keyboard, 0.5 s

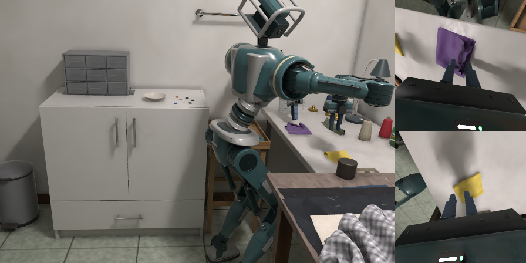R 633 525 1518, 1 100 0, 100 -1 7, 20. L 558 602 1881, 4 88 -48, -5 48 88, 24. Base. Camera 1416, 1 35 94, 100 -4 0

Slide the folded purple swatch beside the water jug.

L> d2 r36 w9 i10 j1 z3
